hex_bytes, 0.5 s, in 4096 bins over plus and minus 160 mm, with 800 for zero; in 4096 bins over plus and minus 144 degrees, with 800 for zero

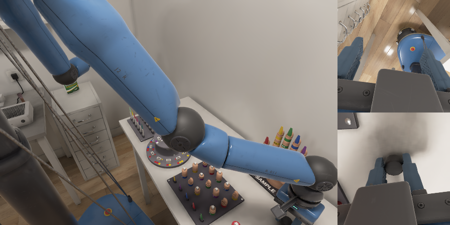R 314 606 280, 0 100 0, 61 0 -79, 29. L -369 477 1068, 0 100 0, 76 0 -65, 94. Base. Camera 634, -3 58 81, 100 5 0

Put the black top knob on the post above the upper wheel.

78452E45C7FD8026DDFD1800800800800800800000800800800
